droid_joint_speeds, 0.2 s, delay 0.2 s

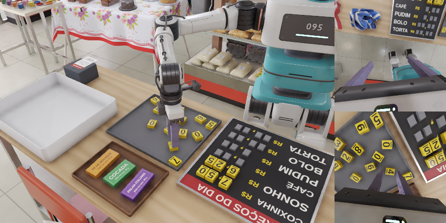R joints 86 59 -90 85 88 -87 -97, 504 -379 896, 0 0 -100, 83 56 0, 44. L joints 130 45 -82 122 -45 103 -95, 266 158 1159, 0 0 -100, 0 -100 0, 128. Torso joints 357. Base. Camera 1171 -112 1573, -73 -31 -61, -36 93 -5

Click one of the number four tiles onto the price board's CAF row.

[-0.06, -0.01, -0.01, -0.03, -0.03, 0.07, -0.02, 0.65, 0.00, 0.00, 0.00, 0.00, 0.00, 0.00, 0.00, 0.00, 0.000, 0.000, 0.000, 0.00]
